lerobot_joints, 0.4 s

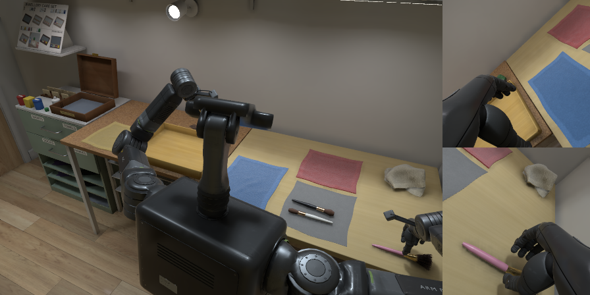R joints 105 74 -112 99 71 -41 30, 538 -409 803, 0 0 -100, 100 8 0, 36, tips 15 21 124, 21 72 125, 4 72 125, -13 73 122, -28 75 110. L joints 82 55 -29 113 69 -112 38, 472 311 1064, 0 0 -100, -100 0 0, 96, tips 15 12 123, 21 -106 124, 4 -106 125, -13 -107 122, -28 -104 102. Torso joints 198. Base. Camera -337 -272 1602, 71 46 -54, 54 -84 -1
{"right_j1.pos": 105.4, "right_j2.pos": 73.9, "right_j3.pos": -111.8, "right_j4.pos": 98.5, "right_j5.pos": 71.5, "right_j6.pos": -41.3, "right_j7.pos": 30.0, "right_grip.pos": 38, "right_thumb_x.pos": 14.9, "right_thumb_y.pos": 21.1, "right_thumb_z.pos": 124.5, "right_index_x.pos": 21.3, "right_index_y.pos": 72.1, "right_index_z.pos": 125.4, "right_middle_x.pos": 3.8, "right_middle_y.pos": 72.3, "right_middle_z.pos": 125.5, "right_ring_x.pos": -12.7, "right_ring_y.pos": 72.9, "right_ring_z.pos": 121.6, "right_little_x.pos": -27.7, "right_little_y.pos": 74.6, "right_little_z.pos": 109.6, "left_j1.pos": 82.0, "left_j2.pos": 55.4, "left_j3.pos": -28.7, "left_j4.pos": 112.9, "left_j5.pos": 68.9, "left_j6.pos": -111.6, "left_j7.pos": 38.1, "left_grip.pos": 100, "left_thumb_x.pos": 15.0, "left_thumb_y.pos": 12.0, "left_thumb_z.pos": 123.1, "left_index_x.pos": 21.1, "left_index_y.pos": -105.7, "left_index_z.pos": 124.2, "left_middle_x.pos": 4.0, "left_middle_y.pos": -106.2, "left_middle_z.pos": 125.3, "left_ring_x.pos": -12.5, "left_ring_y.pos": -106.9, "left_ring_z.pos": 121.5, "left_little_x.pos": -28.1, "left_little_y.pos": -104.4, "left_little_z.pos": 102.2, "t1.pos": 198.0, "forward.pos": 0.0, "left.pos": 0.0, "turn_left.pos": 0.0}

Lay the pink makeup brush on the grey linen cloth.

{"right_j1.pos": 105.2, "right_j2.pos": 74.1, "right_j3.pos": -111.7, "right_j4.pos": 98.0, "right_j5.pos": 71.7, "right_j6.pos": -41.1, "right_j7.pos": 29.7, "right_grip.pos": 38, "right_thumb_x.pos": 15.1, "right_thumb_y.pos": 21.0, "right_thumb_z.pos": 124.4, "right_index_x.pos": 21.2, "right_index_y.pos": 72.2, "right_index_z.pos": 125.4, "right_middle_x.pos": 3.8, "right_middle_y.pos": 72.3, "right_middle_z.pos": 125.4, "right_ring_x.pos": -12.7, "right_ring_y.pos": 73.0, "right_ring_z.pos": 121.6, "right_little_x.pos": -27.7, "right_little_y.pos": 74.7, "right_little_z.pos": 109.6, "left_j1.pos": 82.0, "left_j2.pos": 55.4, "left_j3.pos": -28.7, "left_j4.pos": 112.9, "left_j5.pos": 68.9, "left_j6.pos": -111.6, "left_j7.pos": 38.1, "left_grip.pos": 100, "left_thumb_x.pos": 15.0, "left_thumb_y.pos": 12.0, "left_thumb_z.pos": 123.1, "left_index_x.pos": 21.1, "left_index_y.pos": -105.7, "left_index_z.pos": 124.2, "left_middle_x.pos": 4.0, "left_middle_y.pos": -106.2, "left_middle_z.pos": 125.3, "left_ring_x.pos": -12.5, "left_ring_y.pos": -106.9, "left_ring_z.pos": 121.5, "left_little_x.pos": -28.1, "left_little_y.pos": -104.4, "left_little_z.pos": 102.2, "t1.pos": 198.1, "forward.pos": 0.0, "left.pos": 0.2, "turn_left.pos": 0.0}
